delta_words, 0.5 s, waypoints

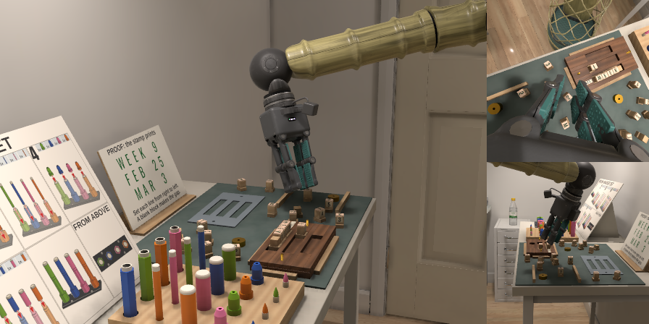R 101 361 1128, 21 90 -39, -87 -1 -50, 24. Camera 1236, -1 27 96, 100 3 0

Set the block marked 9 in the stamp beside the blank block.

R right 41 down 10 away 120 tipaway 1 ccw 37
